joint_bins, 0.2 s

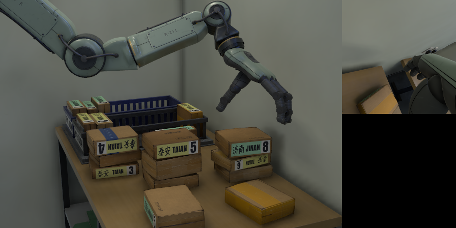R joints 23 39 71 -32 -89 34, 674 -364 204, -19 -8 -98, 40 -92 0, 115, tips 20 -33 136, 27 145 136, 5 145 136, -17 146 132. Torso joints 678. Base. Camera -22 -1221 521, 46 84 -27, 88 -48 -1

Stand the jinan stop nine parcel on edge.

135 144 95 119 126 161 255 128 128 128 128 128 128 128 128 128 128 128 128 128 128 128 128
